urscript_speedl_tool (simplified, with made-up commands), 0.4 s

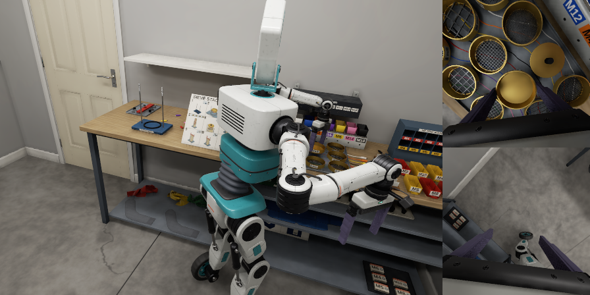R 497 637 664, 0 100 0, -93 0 -37, 128. L 601 692 1412, 0 100 0, 75 0 66, 104. Base. Camera 750, 3 46 89, 100 -7 0

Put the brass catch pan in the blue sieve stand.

right: speedl(in_tool([0.000, 0.000, 0.000, 0.00, 0.00, 0.00]), a=5)
right: rq_move(0)
left: speedl(in_tool([0.145, -0.034, -0.142, -0.01, 0.01, 0.05]), a=5)
left: rq_move(70)
set_base([0.000, 0.000, 0.000])
